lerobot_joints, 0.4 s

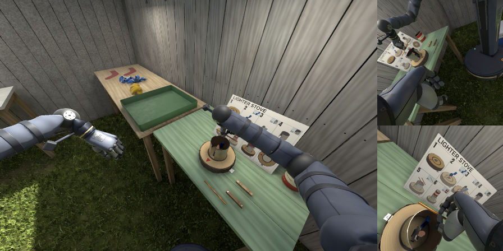R joints 57 34 -56 98 26 -115 95, 583 -248 171, 0 0 -100, 54 -84 0, 0, tips 18 38 106, 19 54 108, 6 45 62, -10 43 56, -22 42 51. L joints 89 62 -98 88 125 -75 -85, 491 298 178, 1 3 -100, 23 97 3, 23, tips 15 -28 124, 21 -66 125, 4 -66 125, -12 -67 122, -27 -69 110. Torso joints 751. Base. Camera 135 -7 650, 75 -7 -66, -9 -100 0
{"right_j1.pos": 57.1, "right_j2.pos": 33.7, "right_j3.pos": -55.5, "right_j4.pos": 97.8, "right_j5.pos": 25.7, "right_j6.pos": -114.7, "right_j7.pos": 94.9, "right_grip.pos": 0, "right_thumb_x.pos": 17.8, "right_thumb_y.pos": 37.9, "right_thumb_z.pos": 105.8, "right_index_x.pos": 18.9, "right_index_y.pos": 53.7, "right_index_z.pos": 107.7, "right_middle_x.pos": 6.5, "right_middle_y.pos": 44.6, "right_middle_z.pos": 62.3, "right_ring_x.pos": -9.9, "right_ring_y.pos": 43.4, "right_ring_z.pos": 55.8, "right_little_x.pos": -21.6, "right_little_y.pos": 41.6, "right_little_z.pos": 51.2, "left_j1.pos": 88.6, "left_j2.pos": 61.9, "left_j3.pos": -97.6, "left_j4.pos": 87.9, "left_j5.pos": 125.3, "left_j6.pos": -75.2, "left_j7.pos": -84.7, "left_grip.pos": 24, "left_thumb_x.pos": 14.9, "left_thumb_y.pos": -27.6, "left_thumb_z.pos": 124.0, "left_index_x.pos": 21.3, "left_index_y.pos": -65.8, "left_index_z.pos": 125.1, "left_middle_x.pos": 4.3, "left_middle_y.pos": -66.1, "left_middle_z.pos": 125.1, "left_ring_x.pos": -12.4, "left_ring_y.pos": -66.6, "left_ring_z.pos": 121.5, "left_little_x.pos": -27.4, "left_little_y.pos": -69.2, "left_little_z.pos": 109.7, "t1.pos": 750.6, "forward.pos": 0.0, "left.pos": 0.0, "turn_left.pos": 0.0}

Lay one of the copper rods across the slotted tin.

{"right_j1.pos": 56.7, "right_j2.pos": 31.6, "right_j3.pos": -56.5, "right_j4.pos": 95.0, "right_j5.pos": 24.2, "right_j6.pos": -113.1, "right_j7.pos": 95.4, "right_grip.pos": 0, "right_thumb_x.pos": 18.5, "right_thumb_y.pos": 42.7, "right_thumb_z.pos": 103.6, "right_index_x.pos": 20.0, "right_index_y.pos": 47.8, "right_index_z.pos": 103.8, "right_middle_x.pos": 6.5, "right_middle_y.pos": 44.7, "right_middle_z.pos": 62.3, "right_ring_x.pos": -10.0, "right_ring_y.pos": 43.6, "right_ring_z.pos": 55.5, "right_little_x.pos": -21.2, "right_little_y.pos": 41.7, "right_little_z.pos": 51.3, "left_j1.pos": 88.6, "left_j2.pos": 61.9, "left_j3.pos": -97.6, "left_j4.pos": 87.8, "left_j5.pos": 125.4, "left_j6.pos": -75.3, "left_j7.pos": -84.8, "left_grip.pos": 25, "left_thumb_x.pos": 14.8, "left_thumb_y.pos": -27.7, "left_thumb_z.pos": 124.0, "left_index_x.pos": 21.3, "left_index_y.pos": -65.9, "left_index_z.pos": 125.1, "left_middle_x.pos": 4.3, "left_middle_y.pos": -66.0, "left_middle_z.pos": 125.1, "left_ring_x.pos": -12.4, "left_ring_y.pos": -66.7, "left_ring_z.pos": 121.5, "left_little_x.pos": -27.3, "left_little_y.pos": -68.9, "left_little_z.pos": 109.4, "t1.pos": 750.6, "forward.pos": 0.0, "left.pos": 0.0, "turn_left.pos": 0.0}
